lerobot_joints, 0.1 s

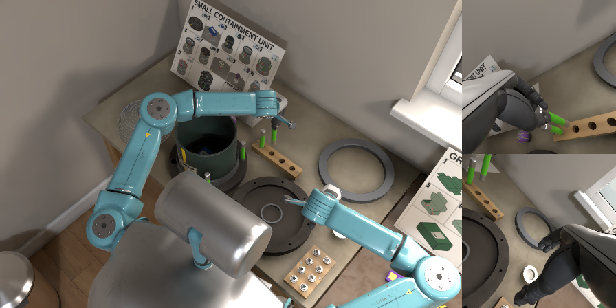R joints 109 43 -89 130 58 -92 92, 496 -142 901, 0 1 -100, 100 -9 -1, 90, tips 15 -6 124, 21 99 125, 4 99 125. L joints 122 17 -110 74 75 -65 71, 694 103 921, 0 -1 -100, -99 -15 0, 7, tips 16 -35 124, 21 -56 125, 4 -58 126. Torso joints 174. Base. Camera -160 -231 2050, 50 29 -82, 50 -86 0
{"right_j1.pos": 109.1, "right_j2.pos": 43.2, "right_j3.pos": -88.7, "right_j4.pos": 130.5, "right_j5.pos": 58.4, "right_j6.pos": -92.1, "right_j7.pos": 91.6, "right_grip.pos": 93, "right_thumb_x.pos": 15.0, "right_thumb_y.pos": -5.6, "right_thumb_z.pos": 124.5, "right_index_x.pos": 21.0, "right_index_y.pos": 98.9, "right_index_z.pos": 125.2, "right_middle_x.pos": 4.2, "right_middle_y.pos": 99.3, "right_middle_z.pos": 125.4, "left_j1.pos": 122.2, "left_j2.pos": 17.1, "left_j3.pos": -110.0, "left_j4.pos": 73.5, "left_j5.pos": 75.4, "left_j6.pos": -65.4, "left_j7.pos": 71.1, "left_grip.pos": 7, "left_thumb_x.pos": 15.8, "left_thumb_y.pos": -35.1, "left_thumb_z.pos": 124.2, "left_index_x.pos": 20.7, "left_index_y.pos": -55.8, "left_index_z.pos": 125.0, "left_middle_x.pos": 4.0, "left_middle_y.pos": -58.4, "left_middle_z.pos": 125.8, "t1.pos": 173.9, "forward.pos": 0.0, "left.pos": 0.0, "turn_left.pos": 0.0}

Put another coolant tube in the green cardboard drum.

{"right_j1.pos": 109.1, "right_j2.pos": 43.2, "right_j3.pos": -88.8, "right_j4.pos": 130.4, "right_j5.pos": 58.3, "right_j6.pos": -92.2, "right_j7.pos": 91.6, "right_grip.pos": 93, "right_thumb_x.pos": 15.4, "right_thumb_y.pos": -5.1, "right_thumb_z.pos": 124.1, "right_index_x.pos": 21.0, "right_index_y.pos": 99.0, "right_index_z.pos": 125.1, "right_middle_x.pos": 4.2, "right_middle_y.pos": 99.1, "right_middle_z.pos": 125.4, "left_j1.pos": 124.1, "left_j2.pos": 13.2, "left_j3.pos": -108.7, "left_j4.pos": 65.5, "left_j5.pos": 77.9, "left_j6.pos": -72.6, "left_j7.pos": 73.5, "left_grip.pos": 0, "left_thumb_x.pos": 15.9, "left_thumb_y.pos": -44.1, "left_thumb_z.pos": 121.5, "left_index_x.pos": 21.1, "left_index_y.pos": -52.0, "left_index_z.pos": 123.8, "left_middle_x.pos": 4.3, "left_middle_y.pos": -53.8, "left_middle_z.pos": 123.9, "t1.pos": 173.9, "forward.pos": 0.0, "left.pos": 0.0, "turn_left.pos": 0.0}
